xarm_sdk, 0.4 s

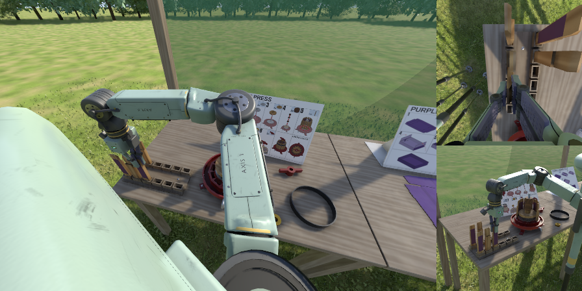R 307 528 908, 0 0 -100, 91 41 0, 7. Base. Camera 220 51 1351, 56 45 -69, 62 -78 0
arm.set_servo_cartesian([307.4, 528.0, 907.9, -179.9, 0.0, 114.4])
arm.set_gripper_position(52)
base.move(0.0, 0.0, 0.0)

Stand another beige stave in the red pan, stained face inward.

arm.set_servo_cartesian([307.4, 527.9, 920.0, -179.9, 0.0, 114.4])
arm.set_gripper_position(1)
